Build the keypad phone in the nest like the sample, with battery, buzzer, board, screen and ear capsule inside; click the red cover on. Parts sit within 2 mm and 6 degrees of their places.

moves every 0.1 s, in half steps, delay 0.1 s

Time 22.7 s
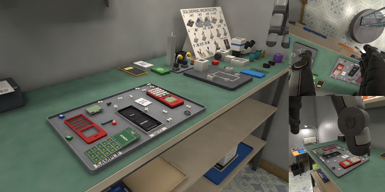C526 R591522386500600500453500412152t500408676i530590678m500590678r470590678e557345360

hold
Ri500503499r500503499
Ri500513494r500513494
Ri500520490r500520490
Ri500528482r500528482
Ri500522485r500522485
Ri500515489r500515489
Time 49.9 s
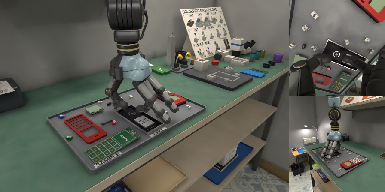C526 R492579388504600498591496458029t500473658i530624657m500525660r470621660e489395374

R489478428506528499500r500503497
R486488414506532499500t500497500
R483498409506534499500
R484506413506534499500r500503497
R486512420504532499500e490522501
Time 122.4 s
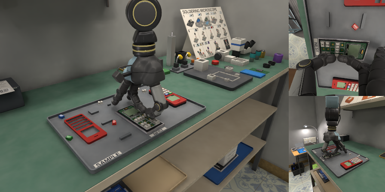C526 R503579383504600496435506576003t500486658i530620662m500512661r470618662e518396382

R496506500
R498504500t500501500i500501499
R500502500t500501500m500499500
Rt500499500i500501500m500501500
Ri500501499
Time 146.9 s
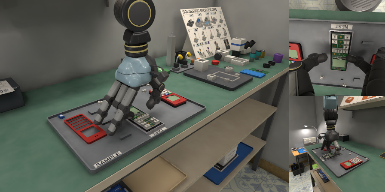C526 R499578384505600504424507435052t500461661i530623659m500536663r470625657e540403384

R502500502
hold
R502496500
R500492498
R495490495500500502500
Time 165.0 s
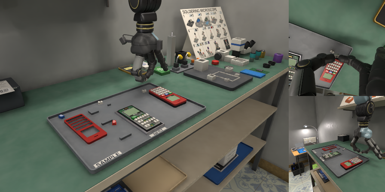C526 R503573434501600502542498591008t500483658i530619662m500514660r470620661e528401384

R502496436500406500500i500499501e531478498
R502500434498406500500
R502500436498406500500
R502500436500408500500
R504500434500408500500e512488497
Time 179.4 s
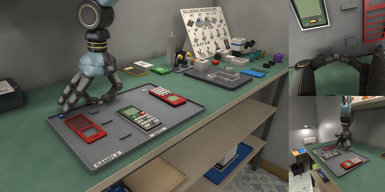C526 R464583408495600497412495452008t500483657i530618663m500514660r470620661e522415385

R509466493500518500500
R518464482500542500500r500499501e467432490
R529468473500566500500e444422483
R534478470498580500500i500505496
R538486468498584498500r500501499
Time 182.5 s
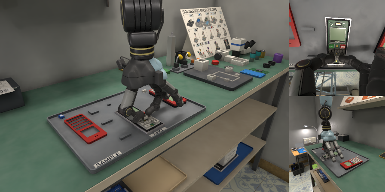C526 R502579377504600503576495565008t500483657i530620661m500514660r470618662e496394376

hold
R500502498i500501500
Rt500499500m500501500
hold
Rt500498500m500502500
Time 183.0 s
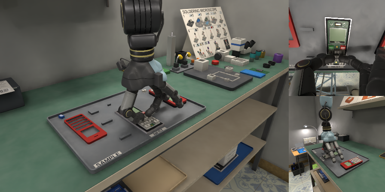C526 R502580377504600503576495565008t500483657i530620661m500515660r470618662e496395376

Rt500497500i500502498m500503500r500503498
Ri500503497r500505496
Ri500504497r500506496
hold
Ri500502498r500503498
R500498500
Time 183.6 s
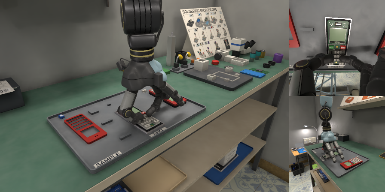C526 R502580377504600503576495565014t500480657i530624658m500518660r470624658e495395376

R500494500
R500490502
R501482510
R501476526500502500500
R501474559500504502500
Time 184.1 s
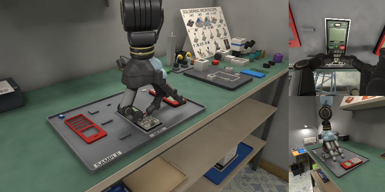C526 R502577378504600503576495565014t500480657i530624657m500518660r470624658e496392376

R499478591498506502500
R501484611498508502500
R500492617498508502500
R500500617498508504500
R500506617498508504500e530538518
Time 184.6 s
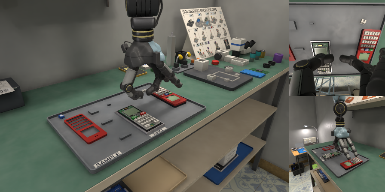C526 R502573402503600501580497561014t500480657i530624657m500518660r470624658e501390377

R500514613500508502500e526548517
R500522601500506502500e518556514
R498528568502504502500
R499530538502504502500
R500522516
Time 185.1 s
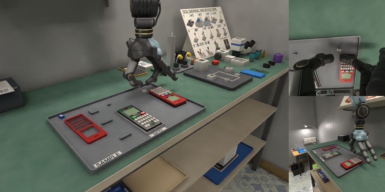C526 R502577429501600499583500556014t500480657i530624657m500518660r470624658e506403381

R502512504502500500500
R500504498
hold
hold
hold
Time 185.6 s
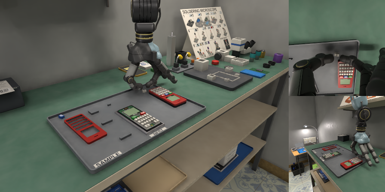C526 R502580431500600500584500555014t500480657i530624657m500518660r470624658e507407381

hold
R500506498
R500512498t500502500m500498500
R498512500t500505500m500495500
R498508500
R500502500t500500501m500499499
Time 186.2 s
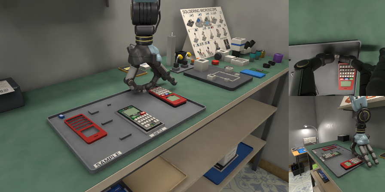C526 R502583431500600500584500555009t500482657i530624657m500515660r470624658e507409381

Rt500499500i500498502m500499499r500499501
Rt500500499i500496503r500498502
Rt500501499i500496504
R500500500t500501500i500496504m500499500r500498502
Ri500497503
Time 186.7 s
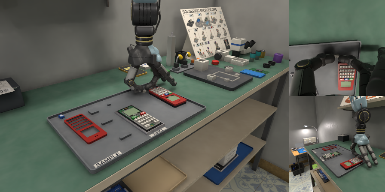C526 R502583431500600500584500555008t500483657i530621660m500514659r470623659e507409381

R500496500i500498502
R500488498i500501499r500499501
R501472490i500501499
R501460476i500501499
R504460448500496500500
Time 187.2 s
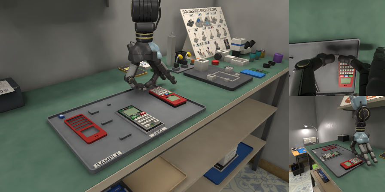C526 R502579430500600500584500555008t500483658i530618663m500514660r470621660e507406381

R506466420500494500500
R508476402498494500500
R509484396498494500500
R509494394498494500500
R509500394498492500500
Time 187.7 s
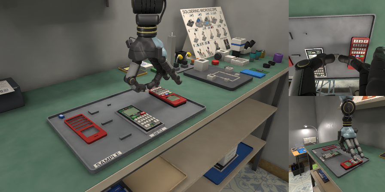C526 R504572406500600500581500559008t500483658i530618663m500514660r470621660e507391379

R509504394500492500500
R509506396500494500500
R508512400498494500500
R507516410498494500500
R506520436498496500500
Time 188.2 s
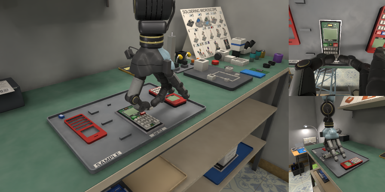C526 R506574378500600500577500564008t500483658i530618663m500514660r470621660e507388378

R502522464
R502518486
R500512496
R500506500
R500504500
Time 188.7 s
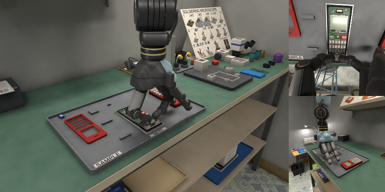C526 R507578371500600500576500565008t500483658i530618663m500514660r470621660e507393379

hold
hold
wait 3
R502504500
R502506500
R502506500
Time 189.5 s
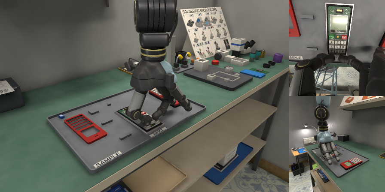C526 R507579372500600500576500565008t500483658i530618663m500514660r470621660e507394380

R500504500i500502498
Ri500501499
Rt500499500i500501500m500501500
hold
Rt500498500m500502500
